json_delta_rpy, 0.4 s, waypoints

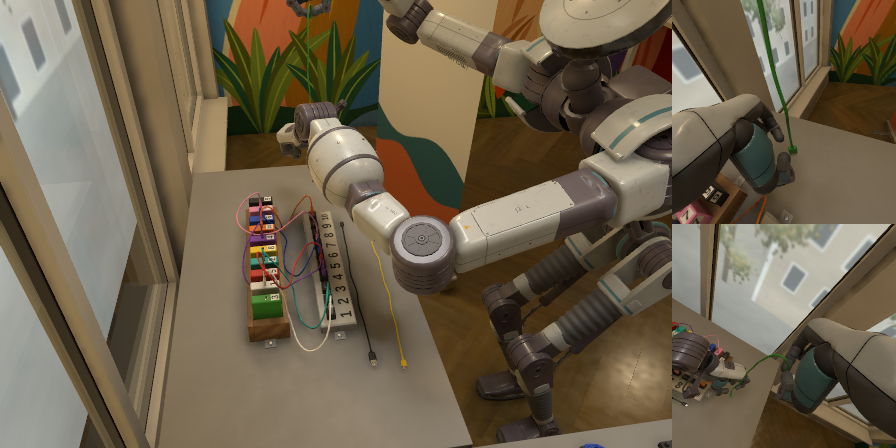R 677 -356 508, 0 0 -100, 100 1 0, 0, tips 22 46 133, 28 66 137, 9 55 79. L 713 -300 139, -21 -27 -94, -71 70 -4, 10, tips 25 -36 133, 26 -79 135, 9 -54 93. Base. Camera 811 942 880, -12 -78 -61, -99 15 0

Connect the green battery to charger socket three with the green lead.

{"right": {"position": {"x": -0.3, "y": -0.1, "z": 0.3}, "rotation": {"roll": 0.2, "pitch": 0.0, "yaw": 0.1}, "thumb": {"thumb_x": 5.5, "thumb_y": 23.6, "thumb_z": -14.7}, "index": {"index_x": 5.2, "index_y": -23.7, "index_z": -17.3}, "middle": {"middle_x": 0.0, "middle_y": 0.0, "middle_z": -0.1}}, "left": {"position": {"x": -13.0, "y": -10.4, "z": -0.8}, "rotation": {"roll": -0.1, "pitch": 0.0, "yaw": -0.4}, "thumb": {"thumb_x": -0.1, "thumb_y": -0.2, "thumb_z": 0.1}, "index": {"index_x": -0.3, "index_y": -0.4, "index_z": 0.2}, "middle": {"middle_x": 0.0, "middle_y": 0.1, "middle_z": -0.5}}, "base": {"forward": 0.0, "left": -0.1, "turn_left": 0.0}}
